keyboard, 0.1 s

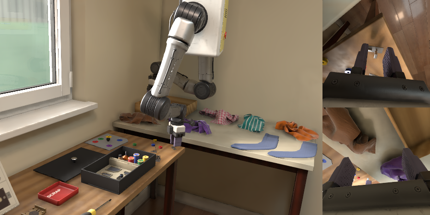R -3 440 1904, -1 100 0, 79 1 61, 94. L 112 604 1558, 0 100 0, 39 0 -92, 32. Base. Camera 638, 2 26 97, 100 -6 0

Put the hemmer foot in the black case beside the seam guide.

L> f2 x14
